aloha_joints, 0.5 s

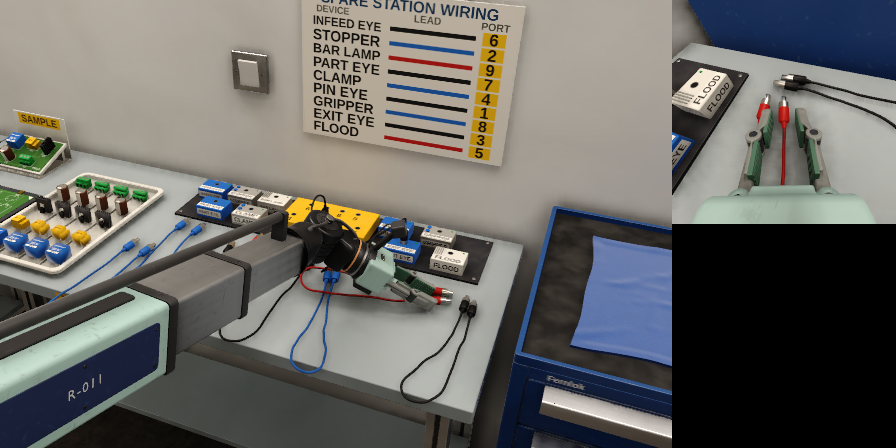R joints 5 76 139 139 -63 -61 -90, 830 -252 19, 30 -81 -51, -94 -35 0, 29. Torso joints 684. Base. Camera -130 -475 753, 79 33 -52, 39 -92 1
[0.095, 1.325, 0.139, 0.139, -1.094, -1.065, -1.577, 0.30, 0.684, 0.000, 0.000, 0.000]

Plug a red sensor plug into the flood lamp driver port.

[0.104, 1.326, 0.141, 0.141, -1.094, -1.057, -1.583, 0.30, 0.684, 0.000, 0.000, 0.000]
